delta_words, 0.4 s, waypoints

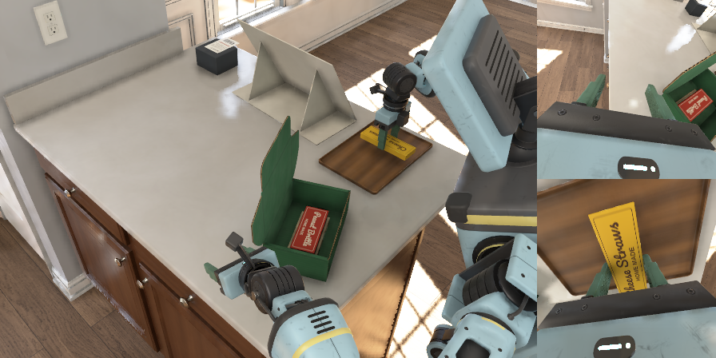R 351 913 1201, 0 100 0, 70 0 71, 54. L -89 806 661, -48 50 72, 83 0 56, 70. Base. Camera 969, 0 66 75, 100 0 0

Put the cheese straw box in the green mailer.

R left 19 up 55 near 53 ccw 12 close 10 L near 1 B500500500
